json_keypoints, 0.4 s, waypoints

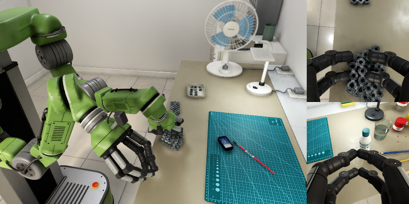R 599 -253 190, 76 -22 -62, -28 -96 -1, 0, tips 18 -7 146, 18 6 146, -18 7 146, -18 -6 146. L 586 86 28, 12 53 -84, 99 0 14, 20, tips 18 21 130, 18 -15 129, -18 -20 130, -18 20 131. Camera 707 -561 589, -22 81 -55, 97 23 -5
{"right": {"points": [507.9, -226.8, 264.3, 601.7, -243.3, 190.5, 596.1, -262.5, 190.4], "thumb": [18.4, -7.5, 146.0], "index": [18.4, 5.5, 146.2], "middle": [-18.4, 6.9, 145.7], "ring": [-18.4, -6.1, 145.6]}, "left": {"points": [571.7, 22.6, 128.8, 605.4, 85.9, 30.6, 565.8, 85.8, 25.1], "thumb": [18.4, 21.1, 129.6], "index": [18.4, -14.8, 128.9], "middle": [-18.4, -20.0, 130.3], "ring": [-18.4, 20.2, 130.7]}}

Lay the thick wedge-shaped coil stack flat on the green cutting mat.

{"right": {"points": [508.0, -226.9, 264.1, 601.7, -243.4, 190.4, 596.1, -262.6, 190.2], "thumb": [18.4, -5.2, 145.2], "index": [18.4, 2.3, 144.1], "middle": [-18.4, 3.6, 144.3], "ring": [-18.4, -2.0, 144.5]}, "left": {"points": [571.8, 22.1, 132.6, 602.3, 85.5, 33.9, 569.0, 85.4, 29.3], "thumb": [18.4, 19.0, 128.5], "index": [18.4, -10.2, 127.1], "middle": [-18.4, -10.8, 126.7], "ring": [-18.4, 10.9, 127.0]}}
